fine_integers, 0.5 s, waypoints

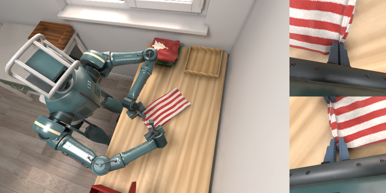R 454 29 17, -47 30 -83, 53 85 0, 8. L 356 92 14, 16 6 -98, -53 -84 -14, 2. Base. Camera 661 -157 1045, -30 33 -89, 90 42 -14
45394,2889,1673,-7016,-24671,-2164,840,35582,9233,1434,-29052,8490,-2122,218,0,0,0

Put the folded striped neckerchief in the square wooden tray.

45603,3062,2998,-7041,-24673,-2128,558,35792,9569,2818,-29016,8478,-2099,412,-2,-4,2
